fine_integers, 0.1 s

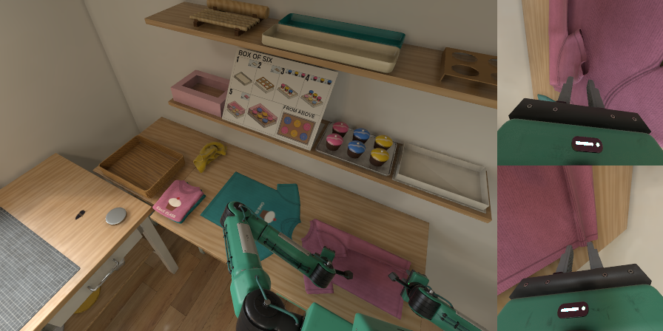R 559 -185 38, 70 0 -71, 71 0 70, 28. L 485 135 38, 71 0 -71, -71 0 -71, 28. Base. Camera -46 216 1091, 58 33 -75, 49 -87 0
55884,-18456,3799,17612,17691,7280,2825,48475,13480,3790,-17641,17553,-7294,2785,0,0,0

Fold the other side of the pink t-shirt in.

53656,-18435,4794,18337,18397,6472,2825,46264,13497,4736,-18389,18275,-6425,2785,-3,1,-1
